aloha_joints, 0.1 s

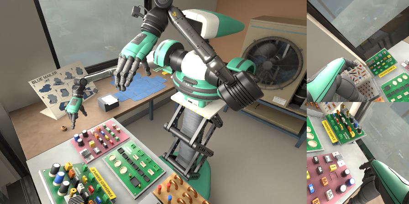R joints 45 59 -37 78 82 -60 -27, 568 -382 130, 0 0 -100, 86 50 0, 72, tips 15 -12 123, 15 105 124, 6 43 74, -10 40 66, -21 39 60. L joints 111 22 -57 86 68 -112 54, 488 60 539, 0 0 -100, -100 0 0, 96, tips 15 12 123, 21 -106 124, 4 -106 125, -13 -107 122, -28 -104 102. Torso joints 308. Base. Camera 775 449 783, -56 -60 -57, -73 69 0
[1.934, 0.385, -0.996, 1.498, 1.192, -1.961, 0.945, 1.00, 0.015, 0.012, 0.123, 0.021, -0.106, 0.124, 0.004, -0.106, 0.125, -0.013, -0.107, 0.122, -0.028, -0.104, 0.102, 0.789, 1.030, -0.638, 1.367, 1.426, -1.047, -0.464, 0.75, 0.015, -0.012, 0.123, 0.015, 0.105, 0.124, 0.006, 0.043, 0.074, -0.010, 0.040, 0.066, -0.021, 0.039, 0.060, 0.308, 0.000, 0.000, 0.000]

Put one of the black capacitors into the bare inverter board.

[1.935, 0.402, -0.996, 1.509, 1.200, -1.961, 0.942, 1.00, 0.015, 0.012, 0.123, 0.021, -0.106, 0.124, 0.004, -0.106, 0.125, -0.013, -0.107, 0.122, -0.028, -0.104, 0.102, 0.778, 1.024, -0.640, 1.355, 1.427, -1.032, -0.476, 0.73, 0.015, -0.012, 0.123, 0.015, 0.102, 0.125, 0.006, 0.044, 0.075, -0.010, 0.040, 0.066, -0.020, 0.039, 0.060, 0.308, 0.000, 0.000, 0.000]
